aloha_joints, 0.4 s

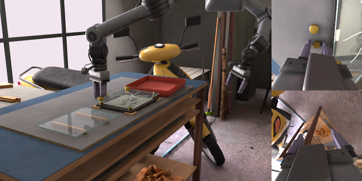R joints -55 26 -61 108 60 -26 142, -67 -121 832, 30 0 -95, -73 65 -23, 94. L joints 49 54 -68 58 -68 -13 -31, 477 512 888, 0 0 -100, -89 46 0, 38. Torso joints 578. Base. Camera -167 1670 1260, 36 -90 -25, -93 -37 0
[0.861, 0.945, -1.180, 1.005, -1.181, -0.220, -0.545, 0.40, -0.968, 0.462, -1.073, 1.893, 1.040, -0.447, 2.470, 1.00, 0.578, 0.000, 0.000, 0.000]

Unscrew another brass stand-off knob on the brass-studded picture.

[0.921, 1.000, -1.228, 1.095, -1.221, -0.198, -0.830, 0.40, -0.968, 0.461, -1.073, 1.892, 1.040, -0.447, 2.470, 1.00, 0.578, 0.000, 0.000, 0.000]
